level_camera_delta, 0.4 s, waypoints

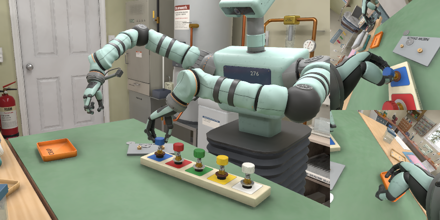R -241 282 1115, 16 98 -8, -43 0 -90, 14, tips 15 20 90, 14 58 91, 5 36 63. L -14 319 951, 1 100 0, 97 -1 -26, 21, tips 13 -23 104, 20 -56 105, 5 -57 105. Base. Camera 1263, 0 23 97, 100 0 0

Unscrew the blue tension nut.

R500500500500500500499t500500500i500500500m500500500 L500500499499402500485t502482494i498510497m500509496 B500500500
